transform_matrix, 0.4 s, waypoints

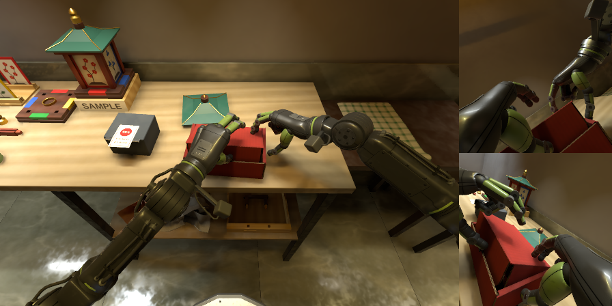R 520 -94 88, 11 47 -88, 75 54 38, 59, tips 15 10 124, 23 82 125, 6 85 125, -10 40 66, -22 39 60. L 482 -12 130, 68 -44 -59, -53 26 -80, 72, tips 15 -1 125, 24 -88 126, 6 -88 125, -9 -40 66, -21 -39 59. Base. Head 0 50. Camera 99 -1 539, 64 0 -77, 0 -100 0
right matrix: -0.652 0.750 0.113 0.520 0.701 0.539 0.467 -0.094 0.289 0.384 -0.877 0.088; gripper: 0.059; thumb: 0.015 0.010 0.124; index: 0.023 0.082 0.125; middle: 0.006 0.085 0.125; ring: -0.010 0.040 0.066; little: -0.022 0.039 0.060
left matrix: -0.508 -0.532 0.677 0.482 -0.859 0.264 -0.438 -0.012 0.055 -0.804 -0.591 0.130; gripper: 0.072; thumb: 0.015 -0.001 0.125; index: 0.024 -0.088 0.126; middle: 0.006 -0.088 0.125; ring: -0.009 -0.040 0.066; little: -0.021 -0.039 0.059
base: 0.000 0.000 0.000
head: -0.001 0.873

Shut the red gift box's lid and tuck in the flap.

right matrix: -0.609 0.783 0.125 0.510 0.737 0.501 0.454 -0.092 0.293 0.368 -0.882 0.074; gripper: 0.053; index: 0.024 0.078 0.125; middle: 0.006 0.080 0.125; little: -0.021 0.039 0.060
left matrix: -0.465 -0.538 0.703 0.459 -0.884 0.242 -0.400 0.034 0.045 -0.808 -0.588 0.146; gripper: 0.057; thumb: 0.015 0.002 0.125; index: 0.024 -0.071 0.126; middle: 0.006 -0.071 0.125; ring: -0.010 -0.040 0.066
